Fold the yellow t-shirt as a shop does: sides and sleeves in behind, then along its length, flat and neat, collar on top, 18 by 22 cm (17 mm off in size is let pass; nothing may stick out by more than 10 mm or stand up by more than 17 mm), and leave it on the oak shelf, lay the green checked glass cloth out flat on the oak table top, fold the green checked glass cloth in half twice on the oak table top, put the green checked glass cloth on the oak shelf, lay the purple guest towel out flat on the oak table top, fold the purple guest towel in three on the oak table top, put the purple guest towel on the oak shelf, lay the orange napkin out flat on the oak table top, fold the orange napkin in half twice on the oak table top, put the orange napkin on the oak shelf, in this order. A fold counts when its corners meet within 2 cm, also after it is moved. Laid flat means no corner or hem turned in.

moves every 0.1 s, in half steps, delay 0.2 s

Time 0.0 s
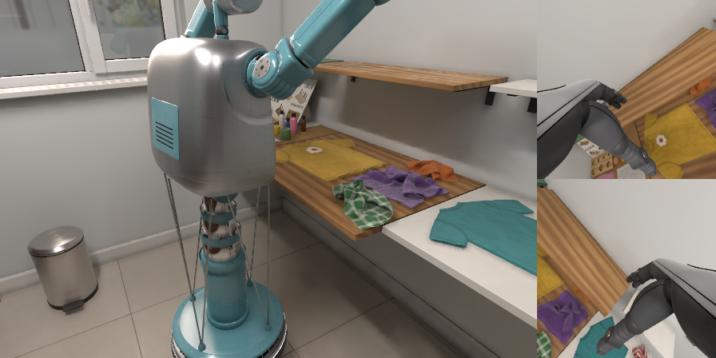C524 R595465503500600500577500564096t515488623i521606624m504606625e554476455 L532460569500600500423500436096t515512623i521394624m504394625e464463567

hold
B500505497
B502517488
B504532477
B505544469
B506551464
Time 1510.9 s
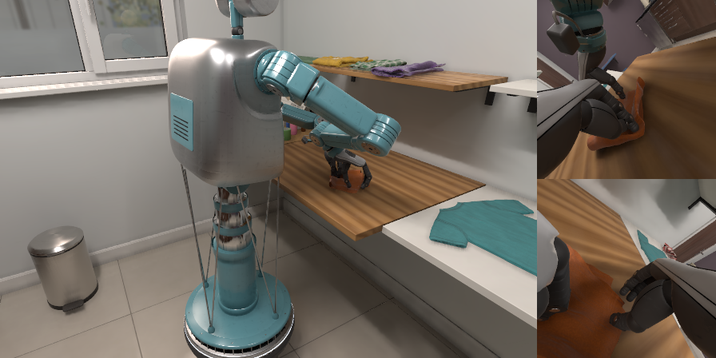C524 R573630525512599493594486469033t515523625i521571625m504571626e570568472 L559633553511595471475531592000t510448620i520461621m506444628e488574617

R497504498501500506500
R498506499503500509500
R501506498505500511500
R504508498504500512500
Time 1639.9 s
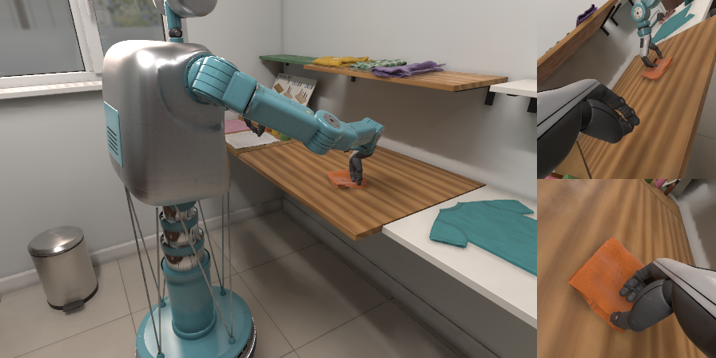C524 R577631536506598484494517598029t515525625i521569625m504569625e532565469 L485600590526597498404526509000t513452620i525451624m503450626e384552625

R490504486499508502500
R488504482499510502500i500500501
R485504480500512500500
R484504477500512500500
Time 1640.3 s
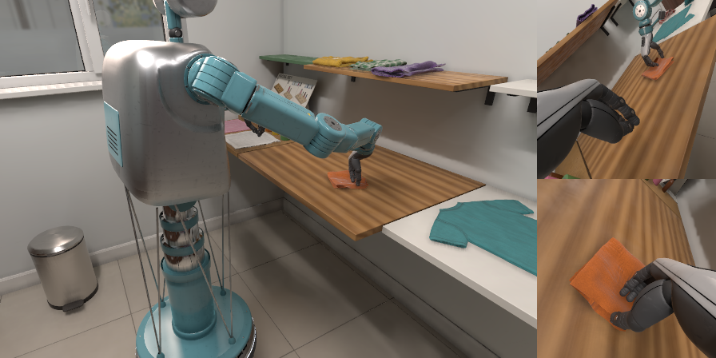C524 R575631534506598483499517599030t515525625i520570626m504570625e532566465 L485600590526597498404526509000t513452620i525451624m503450626e384552625

R484504477499512502500
R483504479497512500500i501500500
R480504479497512500500i501500499
R480504479499514502500
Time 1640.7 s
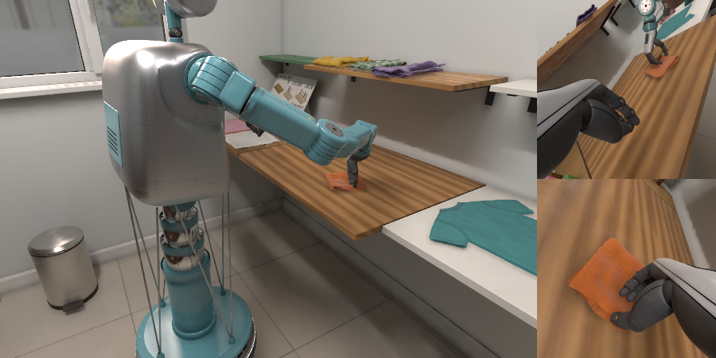C524 R572631530504598483507517598030t515525625i521569626m504570625e532568457 L485600590526597498404526509000t513452620i525451624m503450626e384552625

R481504482500516500500
R480504483500518500500
R479502485499518502500m500499500
R479502485499518502500
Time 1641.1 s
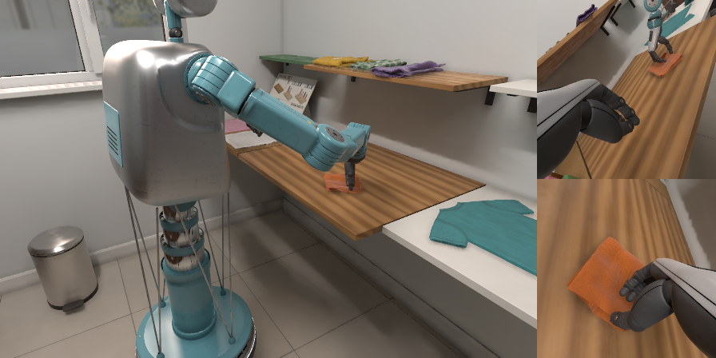C524 R568631527503598482518517597030t515525625i521569625m504570625e531569450 L485600590526597498404526509000t513452620i525451624m503450626e384552625

R479504485500518500500
R479502485500518500500e497500476 Lt496504501
R479502485499520502500i500501501 Li501500500
R480502486499520502500
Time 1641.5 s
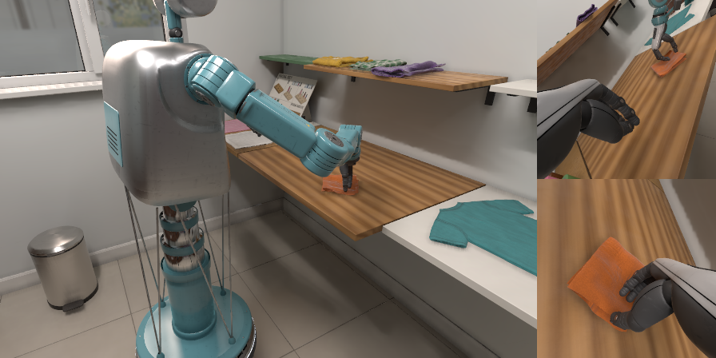C524 R563631524500598483531517594029t515525625i521569625m504569625e529570445 L485600590526597498404526509000t513452620i525451624m503450626e384552625

R479504485500518500500
R479504485498518499500
R479504485497518500500
R479504485499518502500 Li499500500
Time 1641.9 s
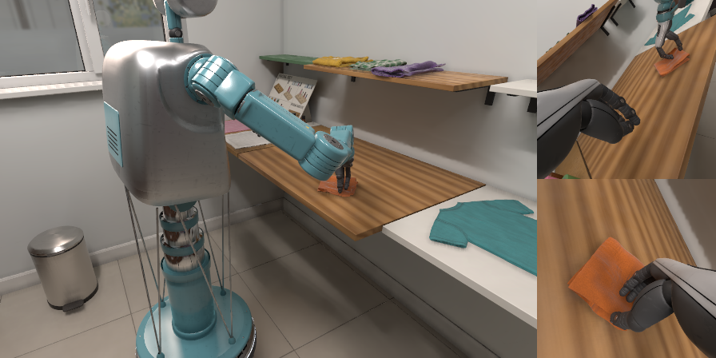C524 R559631521498599483543516589029t515525625i521570626m504569625e528570440 L485600590526597498404526509000t513452620i525452624m503450626e384552625

R478504487499518502500i499499500
R478504487499518502500
R478504487499518502500
R476504488497518500500
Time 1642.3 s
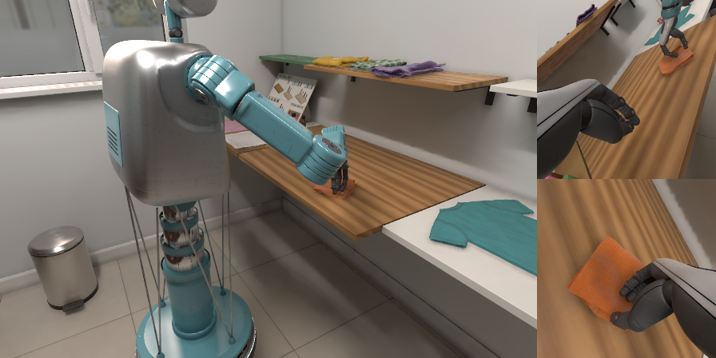C524 R554631518495598483555517582029t515525625i521569626m504569625e526572436 L485600590526597498404526509000t513452620i525451624m503450626e384552625

R476504488498520499500i501500500
R474504489500520500500
R475504487499518502500
R476504488499518502500
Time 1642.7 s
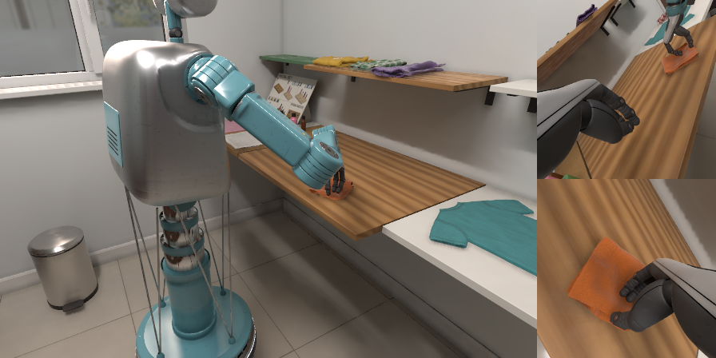C524 R549631516493598484566516573029t515525625i521569626m504569625e524573434 L485600590526597498404526509000t513452620i525451624m503450626e384552625

R475504490499518502500i501500499 Lt497504501
R475504490499518502500
R475504490499518502500
R476502488500516500500i500501500m500501500 Lm499500500
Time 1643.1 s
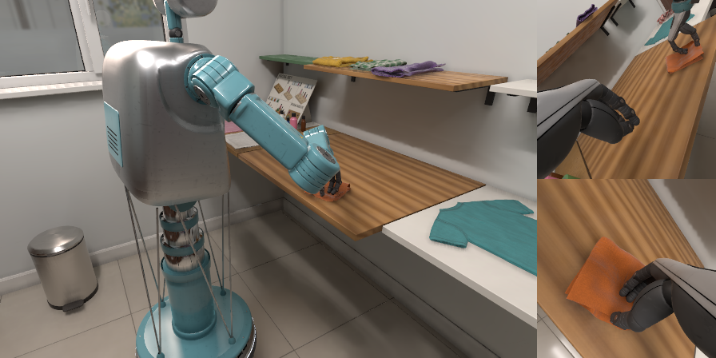C524 R544631514491598485575517564029t515525625i521569625m504569625e522575432 L485600590526597498404526509000t513452620i525451624m503450626e384552625

R476502488500514500500i500501501
R476502488499512502500
R476502488499508502500e497500493
R476502488499506502500e496498492
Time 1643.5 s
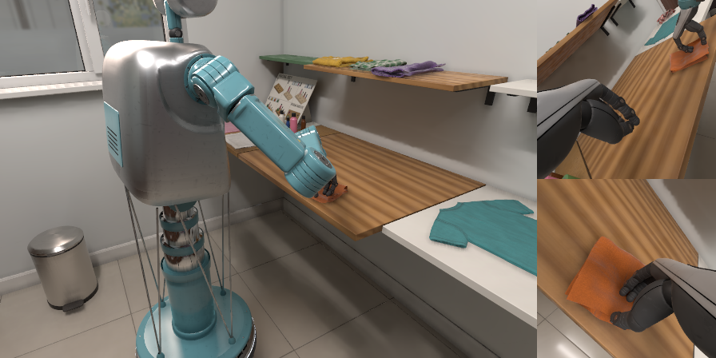C524 R539631512489599487582516555030t515525625i522570625m504570625e520577431 L485600590526597498404526509000t513452620i525452624m502450626e384552625

R478504487497506500500i499500500e494500491 Lm501499500
R479504488499506502500 Li500501500
R481504489499504502500
R486504492
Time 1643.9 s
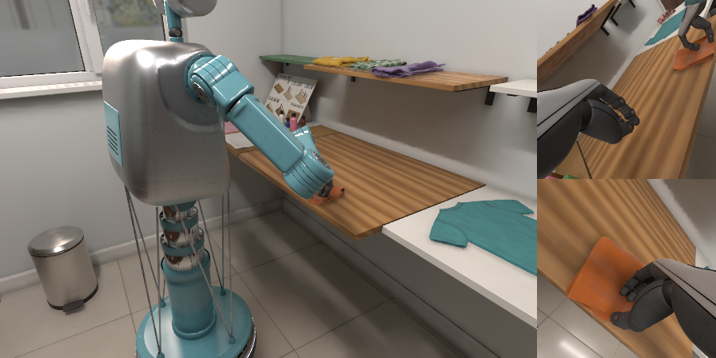C524 R535631509488598487585517551030t515525625i521570625m504570625e519577429 L485600590526597498404526509000t513452620i525452624m502450626e384552625

R491504496
Ri500499500
hold
Ri501499500
